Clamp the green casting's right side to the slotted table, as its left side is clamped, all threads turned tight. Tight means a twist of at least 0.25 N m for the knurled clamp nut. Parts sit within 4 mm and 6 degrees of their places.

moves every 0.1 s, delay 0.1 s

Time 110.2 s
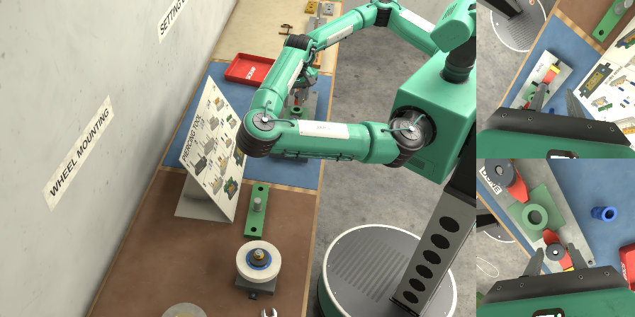C545 R559770606500600499417500556050e638706657 L546738555500600501402500479041e514693467

hold
hold
R502500500500482500500
R502499500500462500500
R502499500500450501500
R501499500500444501500
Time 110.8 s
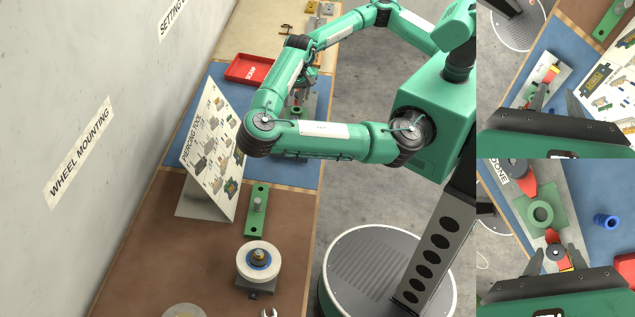C545 R559770606500600499405500532050e638707657 L546738555500600501402500479041e514693467

R501499500500441500500e500501500
R501499500500440500500
R502499500500440500500
R502500500500440500500
R501499500500441500500
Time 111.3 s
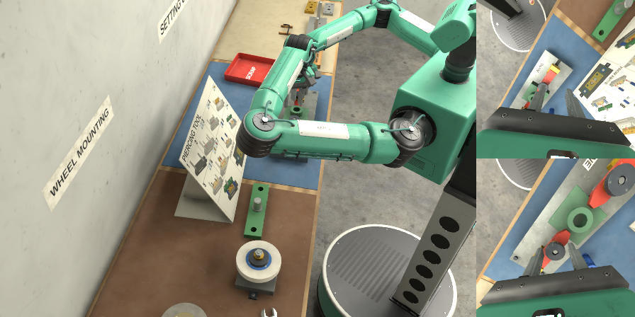C545 R559770606500600499427499432050e638708657 L546738555500600501402500479041e514693467

R501499500500440500500
R502499500500440501500
R502500500500440501500
R501499500500440500500
R501499500500440500500
